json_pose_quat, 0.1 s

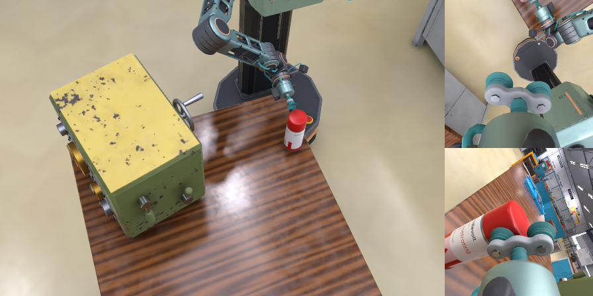R 559 -175 1031, 99 -3 -15, 14 -27 95, 0. L 458 -29 1421, 0 -3 -100, -76 -65 2, 40. Camera 1464 -715 2539, -48 15 -86, 32 95 -1
{"right": {"position": [0.559, -0.175, 1.031], "rotation": [0.402, 0.611, 0.451, 0.512], "gripper": 0.000}, "left": {"position": [0.458, -0.029, 1.421], "rotation": [0.016, 0.908, -0.419, 0.006], "gripper": 0.040}}

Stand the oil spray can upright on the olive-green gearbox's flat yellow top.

{"right": {"position": [0.564, -0.174, 1.037], "rotation": [0.408, 0.606, 0.444, 0.518]}, "left": {"position": [0.458, -0.028, 1.421]}}
